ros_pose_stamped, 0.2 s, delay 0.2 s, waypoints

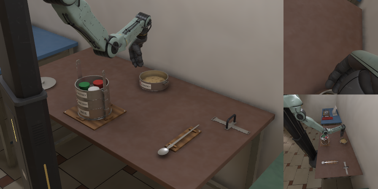R 599 304 136, -2 -37 -93, 7 93 -37, 26, tips 20 34 148, 27 78 150, 5 79 150, -16 80 146. Base. Camera -398 -1291 999, 47 73 -49, 84 -55 -2
pose: {position: {x: 0.5994, y: 0.3037, z: 0.1358}, orientation: {x: -0.035, y: -0.982, z: 0.187, w: 0.005}}
gripper: {position: 0.0256}
thumb: {thumb_x: 0.0196, thumb_y: 0.0339, thumb_z: 0.1483}
index: {index_x: 0.0271, index_y: 0.0781, index_z: 0.1499}
middle: {middle_x: 0.0054, middle_y: 0.0790, middle_z: 0.1498}
ring: {ring_x: -0.0165, ring_y: 0.0798, ring_z: 0.1455}
base: {forward: 0.0000, left: 0.0000, turn_left: 0.000}

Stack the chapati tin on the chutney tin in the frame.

pose: {position: {x: 0.5939, y: 0.2953, z: 0.1208}, orientation: {x: 0.210, y: -0.958, z: 0.191, w: -0.042}}
thumb: {thumb_x: 0.0195, thumb_y: 0.0341, thumb_z: 0.1486}
index: {index_x: 0.0271, index_y: 0.0781, index_z: 0.1494}
middle: {middle_x: 0.0054, middle_y: 0.0788, middle_z: 0.1493}
ring: {ring_x: -0.0165, ring_y: 0.0797, ring_z: 0.1456}
base: {forward: 0.0003, left: 0.0000, turn_left: 0.000}
